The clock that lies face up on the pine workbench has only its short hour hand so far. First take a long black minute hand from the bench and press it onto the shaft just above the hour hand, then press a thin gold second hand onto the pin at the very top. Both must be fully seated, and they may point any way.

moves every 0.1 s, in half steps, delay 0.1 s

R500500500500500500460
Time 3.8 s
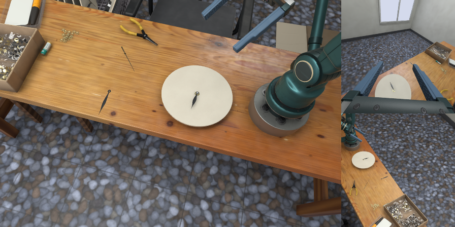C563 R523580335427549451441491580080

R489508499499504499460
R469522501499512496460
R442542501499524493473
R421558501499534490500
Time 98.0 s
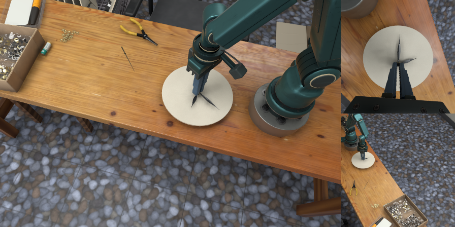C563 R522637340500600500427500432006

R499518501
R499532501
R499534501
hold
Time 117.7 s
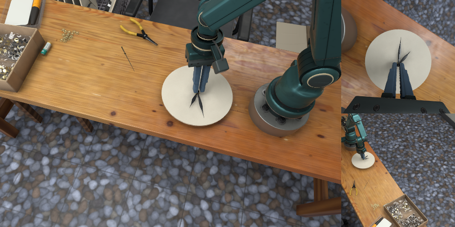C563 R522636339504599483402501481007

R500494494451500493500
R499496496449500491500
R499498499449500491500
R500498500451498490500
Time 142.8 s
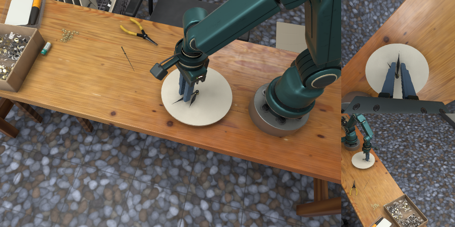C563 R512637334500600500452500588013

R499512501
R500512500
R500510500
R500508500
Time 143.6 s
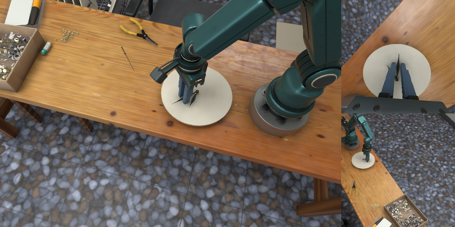C563 R512639334500600500452500588013

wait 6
R499500499
hold
R496500498
hold
hold
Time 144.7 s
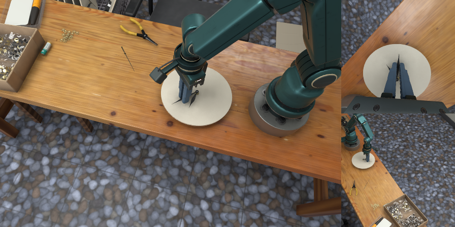C563 R512639334500600500452500588007

R500500500
hold
hold
R500500500500500500505
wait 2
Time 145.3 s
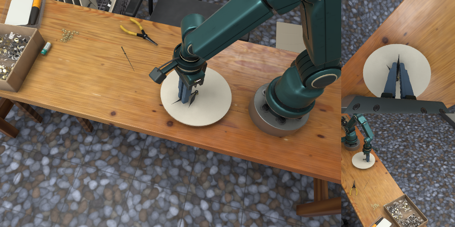C563 R512639334500600500452500588007

hold
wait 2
R503488500
R505480503
R521480511
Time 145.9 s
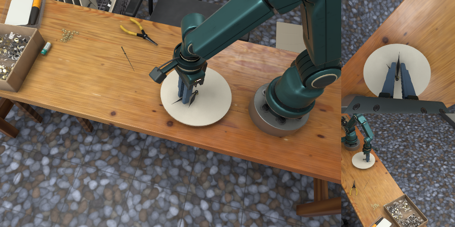C563 R512638334500600500452500588012

R537488521
R548494527
R551498527
R536500519
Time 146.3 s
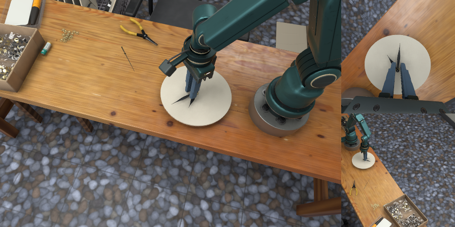C563 R518636337500600500452500588012

hold
hold
hold
hold
R500500500500500500495
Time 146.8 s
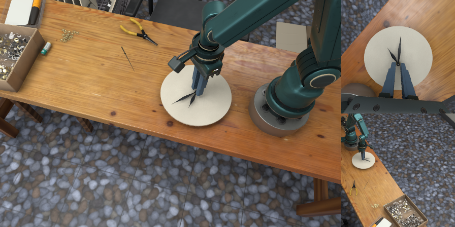C563 R521636339500600500452500588012

hold
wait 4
R501504501
R501508501
R501510501
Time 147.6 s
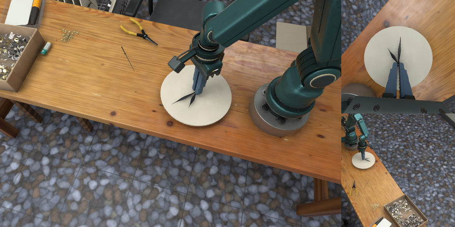C563 R521636339500600500452500588005

R501512501
R500512500498500504500
R500516500497500508500
R500520500494500514500
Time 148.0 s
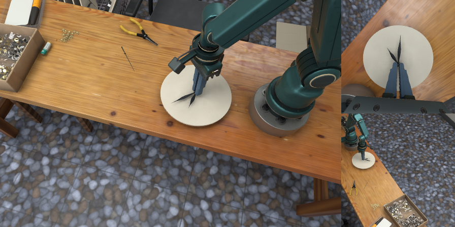C563 R521638339500600500452500588005

R500524500491500516500
R501526499489500518500
R500528500490500519500
R500528500494500514500
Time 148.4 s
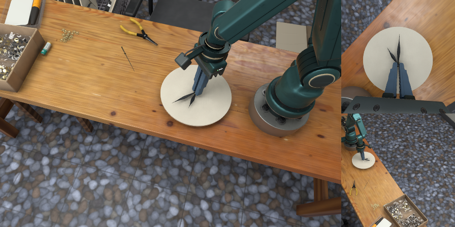C563 R521638339491599495452500588005

hold
R500500500501500499500
hold
hold
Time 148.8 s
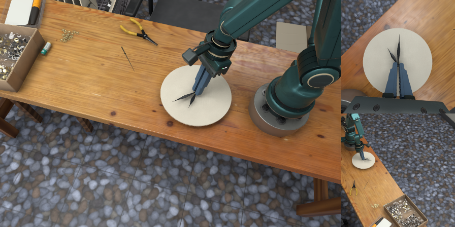C563 R521638339484598491452500588005

hold
hold
R500498500502500496500
R500494500503500492500
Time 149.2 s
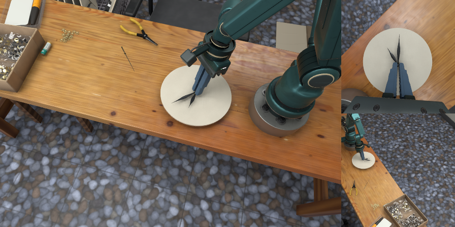C563 R521637339486599492452500588005

R500494500508498485500
R500494500511498479500
R500494500511498479500
R500496500509500484500
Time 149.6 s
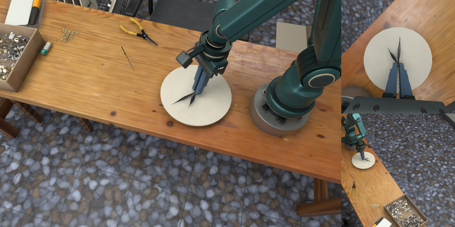C563 R521637339493600496451500587005

hold
hold
hold
hold
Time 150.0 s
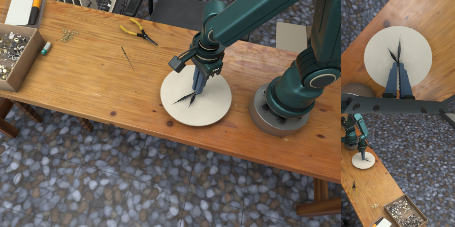C563 R521636339500600500451500587005

R500500500500500500508
hold
hold
hold
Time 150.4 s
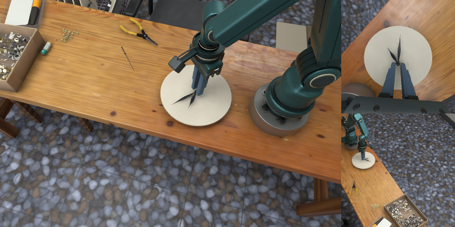C563 R521636339500600500451500587013

hold
hold
R500500500500500500495
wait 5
R500504500500498500500
R500508500500496500500
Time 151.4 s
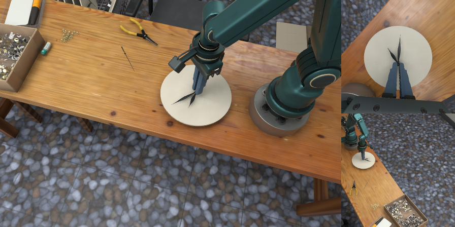C563 R521636339500600500451500587005

R500510500
R500512500
R500508500500498500500
R500506500
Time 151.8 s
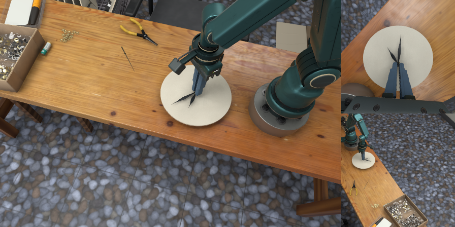C563 R521638339500600500450500587005

hold
hold
R500506500495500507500
R500506500491500516500
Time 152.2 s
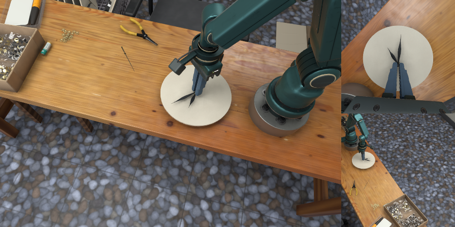C563 R521638339500600500449500586005

R500506500486500523500
R500506500486500523500
R500506500489500518500
hold
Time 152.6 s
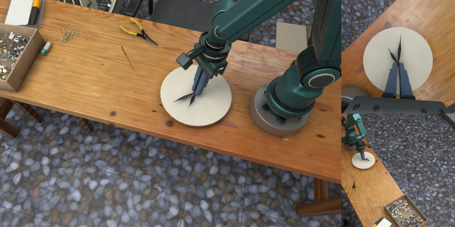C563 R521638339489599493449500586005

hold
hold
hold
hold
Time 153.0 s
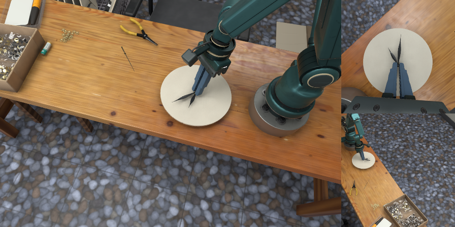C563 R521638339485598491449500586005

R500510500
R500514500
R500516500
R500518500
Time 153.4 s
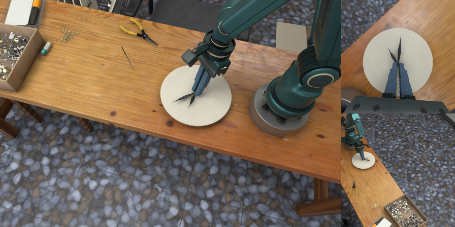C563 R521638339485598491449500586005

hold
hold
hold
R501518499505500490500
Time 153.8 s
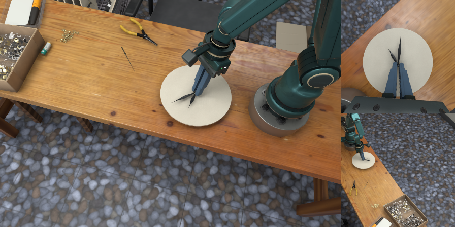C563 R521638339485598490449500586005

R501518499511500482500
R503518500516500475500
R501518501516500475500
R501518501512502481500
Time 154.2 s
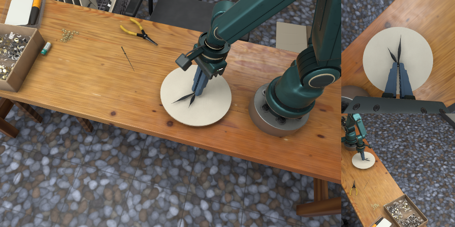C563 R521638339494600496449500586005

hold
hold
hold
hold
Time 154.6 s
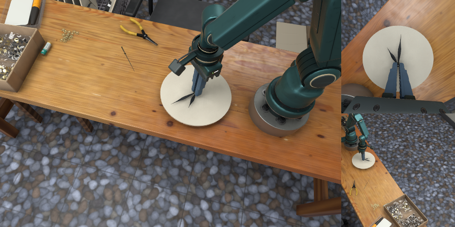C563 R521638339500600500450500586005

hold
R501520501497500503500
R503522500497500505500
R503522500495500507500
R503522500497500505500
hold
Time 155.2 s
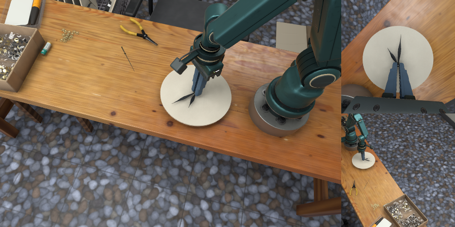C563 R521638339497600499449500586005

hold
hold
hold
R503516500500500497500
R503510500502500496500
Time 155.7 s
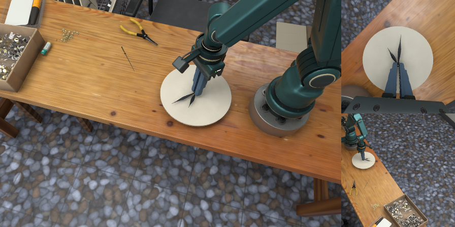C563 R521638339495600498449500586005

R503506500503500495500
R503500500503500495500
R503492500502500493500
R503486500502500493500
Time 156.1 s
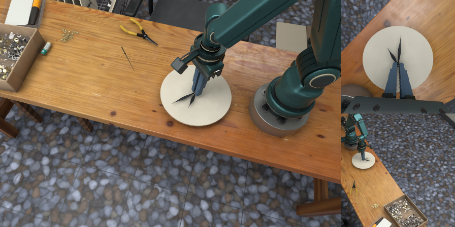C563 R521638339497600499449500586005

hold
hold
R500496500501500499500
hold
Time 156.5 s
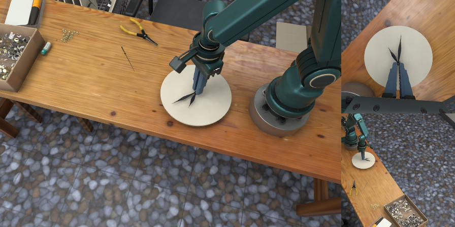C563 R521636339500600499449500586005

hold
hold
R499498499501494501507
R499494499501486501500
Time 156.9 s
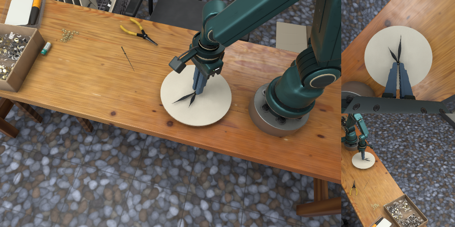C563 R521636339500600500449500586005

R497490500504472502500
R496488501506462500500
R493488504507454502500
R487488506507452502500
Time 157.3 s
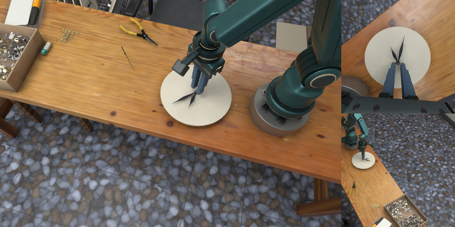C563 R521634339499600502436498577012

R484488509510450502500
R482488510508450500500
R482488510510450499500
R482490510510452499500
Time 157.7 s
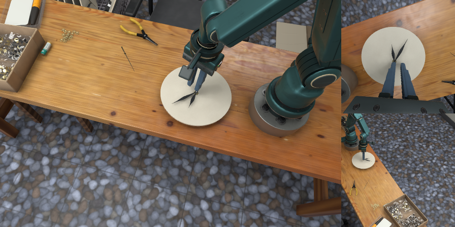C563 R518632341497600507417494556012

R484492509511452498500
R485492510510450496500
R484494512512450495500
R484494512510450493500
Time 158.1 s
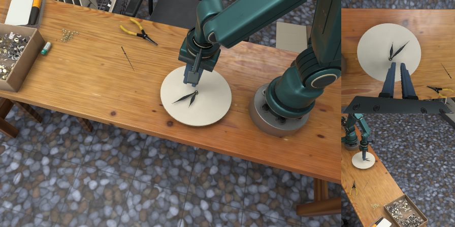C563 R515631342496599512405493530012

R482496513512452492500
R479496513512452492500
R479498513512452492500
R479500513512452492500
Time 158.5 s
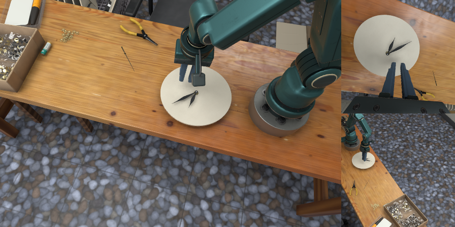C563 R512630345496598517400496502012

R479502516512452489500
R479502516512452489500
R479502516512452487500
R479502516512452487500
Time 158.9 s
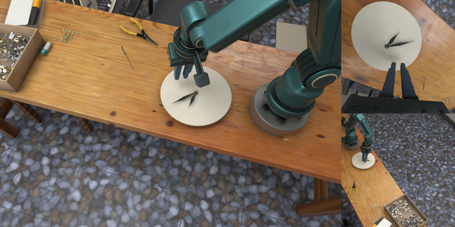C563 R509630347497597523403503475012

R479502516512452487500
R479502516512452487500
R479502516512454487500
R478502517512454487500
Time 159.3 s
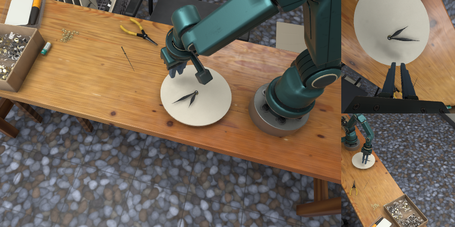C563 R506631350497596529414513450012

R479502519514454485500
R479502519512454484500
R478502517512454484500
R478502517512454484500
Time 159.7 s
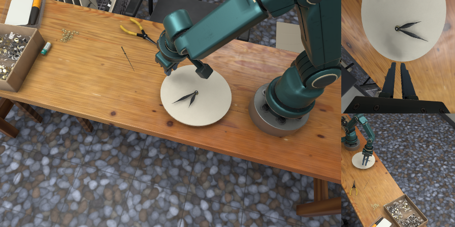C563 R502631352497594535432524431012

R478502517514454482500
R478500517514454482500
R478500517512454481500
R478500517512456481500
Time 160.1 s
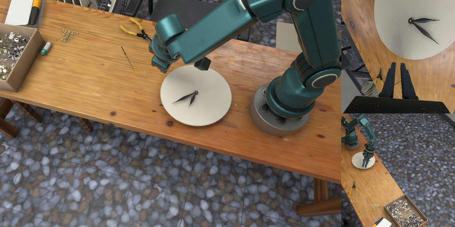C563 R498631355496591541455535418012

R476502518514456480500
R476500518514456480500
R476500518514456480500
R476500518514456480500
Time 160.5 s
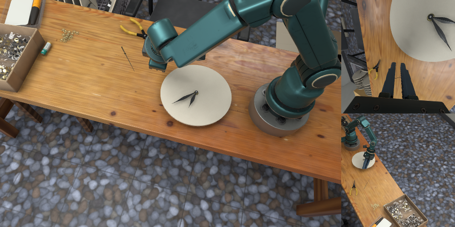C563 R495632358496588547482545413012

R476500518514456480500
R475500517514458477500
R473500518514458477500
R473500518514458477500
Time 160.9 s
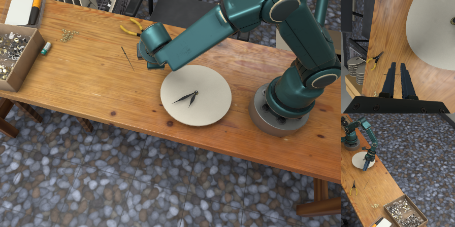C563 R491632361495585552510553416012

R473500518514458477500
R473500518516458475500
R475500517516458475500
R475502517517458474500
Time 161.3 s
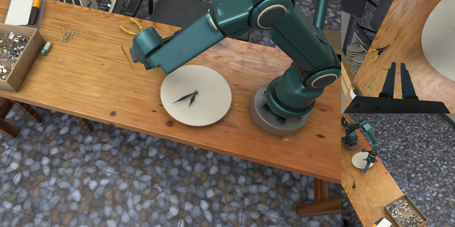C563 R486632364493581558537556426012

R474502516517460474500
R474502516517460474500
R474504516516460473500
R474506516516462473500
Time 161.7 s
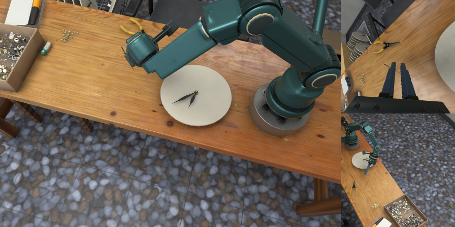C563 R482632367491577564561555443012

R475508514517462471500
R475508514517462471500
R477510513516462470500
R477512513516464470500
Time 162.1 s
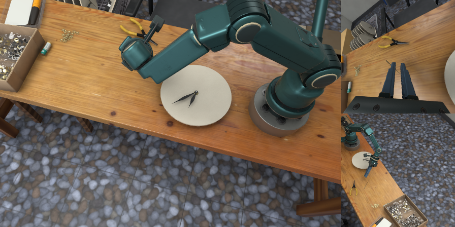C563 R478633369489572568580548463012

R478514512517464468500
R478514512517464468500
R478516512517466468500
R478518512517466468500
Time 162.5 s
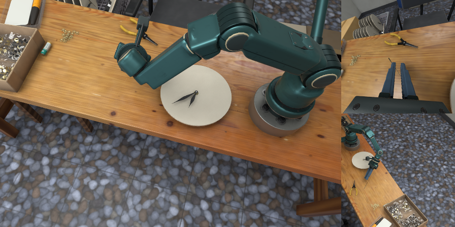C563 R474636371487567573593534485012

R478518512519466467500
R480516510517468468500
R484512506513478478500
R491506502508488488500
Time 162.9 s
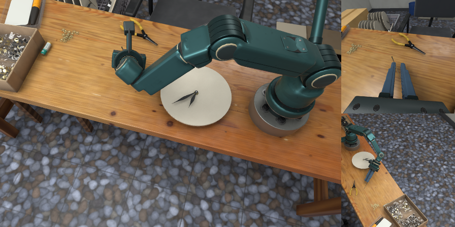C563 R471638373485562577598517506012

hold
hold
R500500500
hold
R497504503502494496500
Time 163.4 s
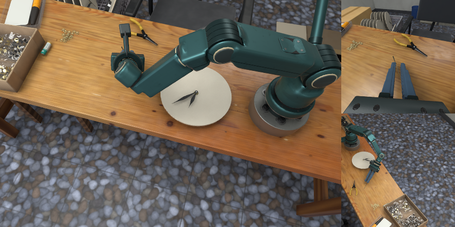C563 R470639373484561578599514509012

R490508504508484485500
R487512506511480479500
R487512506511480479500
R490508504508486485500
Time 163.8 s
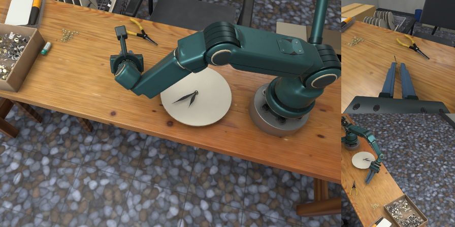C563 R468640374483559579598506517012

R494504503
hold
hold
hold
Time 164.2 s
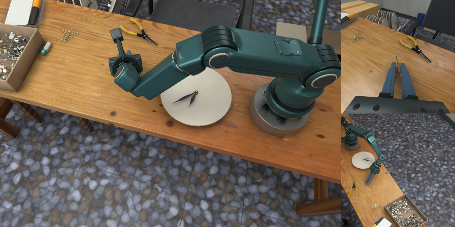C563 R468641374482558580598500522012

R498502513
R494504524500502500500
R493506528
R493508522
R496508514
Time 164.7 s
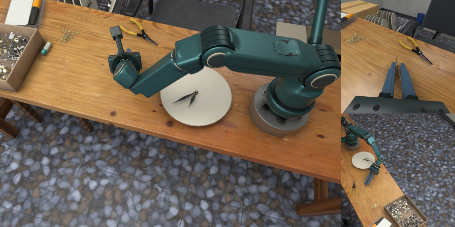C563 R467641377483558580598500521012

R498508507
R500506503
hold
hold
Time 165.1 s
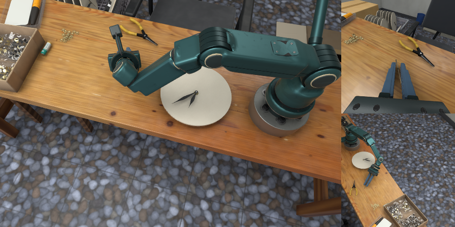C563 R466643379483558580598500521012

hold
R500500500500500500488
hold
hold
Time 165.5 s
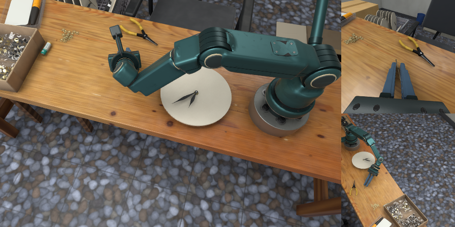C563 R466643379483558580598500521005

hold
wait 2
R500500500500500500510
R500500500500500500508
hold
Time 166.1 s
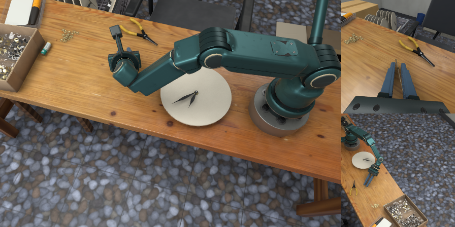C563 R466643379483558580598500521015

hold
hold
hold
hold
hold
hold
R500498500
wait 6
R500500500500500500487
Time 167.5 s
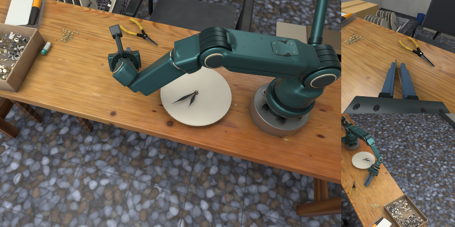C563 R466643379483558580598500521013

hold
hold
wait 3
R500496500496504501500
R503492500487508504500
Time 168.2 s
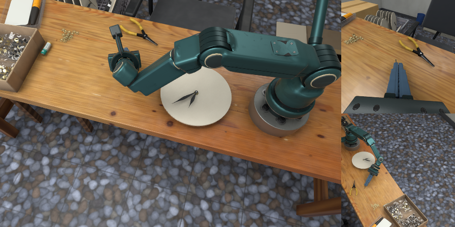C563 R466643379483558580598500521000

R507486499477514507500
R511484498470518511500
R520484493465520512500
R526486490461522513500
